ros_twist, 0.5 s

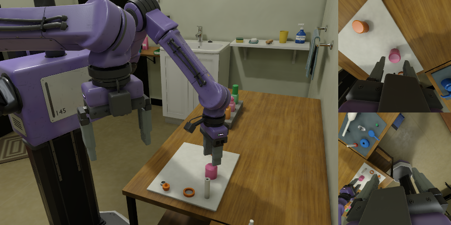R 556 -150 329, 0 0 -100, -36 -93 0, 94. L 522 223 87, 0 0 -100, 87 -50 0, 52. Base. Camera 921 -404 595, -62 66 -43, 74 67 -3

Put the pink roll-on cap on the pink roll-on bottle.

right_twist: {linear: {x: 0.000, y: 0.000, z: 0.000}, angular: {x: 0.00, y: 0.00, z: 0.00}}
right_gripper: {position: 0.094}
left_twist: {linear: {x: -0.001, y: -0.004, z: -0.067}, angular: {x: 0.00, y: 0.00, z: 0.00}}
left_gripper: {position: 0.052}
cmd_vel: {linear: {x: 0.000, y: 0.000}, angular: {z: 0.000}}
